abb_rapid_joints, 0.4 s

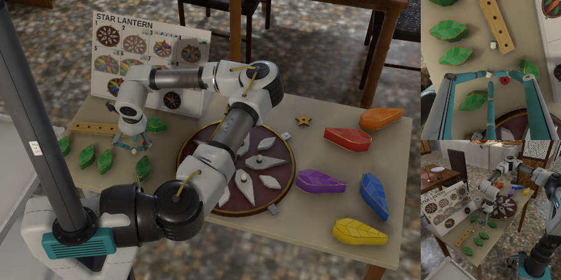R joints 103 40 -106 113 -101 66 -38, 511 -52 46, 25 13 -96, 40 -92 -2, 24, tips 0 -19 200, 16 10 199, -16 9 199. Torso joints 293. Base. Camera -511 -263 1304, 63 -2 -78, -8 -100 -4
MoveAbsJ [103.0,39.7,-106.3,112.6,-100.9,66.1,-37.6], vmax, fine, tool0;
g_MoveTo 24.3;
Set_thumb [0.0,-19.2,199.6];
Set_index [15.8,9.7,199.3];
Set_middle [-15.7,8.7,199.4];
Set_torso [293.3];
Set_base [0.0,0.0,0.0];

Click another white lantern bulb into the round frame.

MoveAbsJ [100.4,50.1,-109.8,131.1,-136.7,54.0,-46.5], vmax, fine, tool0;
g_MoveTo 24.8;
Set_thumb [0.0,-18.9,199.2];
Set_index [16.1,9.8,199.2];
Set_middle [-15.6,8.7,199.5];
Set_base [0.1,-0.1,0.0];
